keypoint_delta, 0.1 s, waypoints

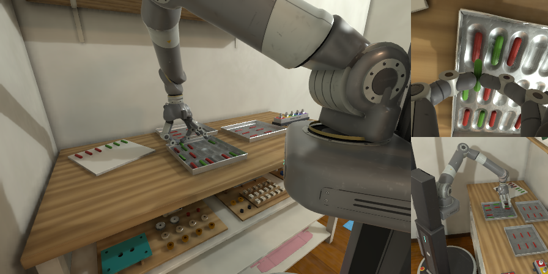R -117 281 757, 1 100 7, 81 -5 58, 4, tips 0 -17 158, 30 114 165, 0 10 160, -30 116 164. Base. Camera 332, -1 32 95, 100 3 0

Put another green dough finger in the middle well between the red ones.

R565514484508501498502501491t500502499i500500500m500497498r500498500 B500500500
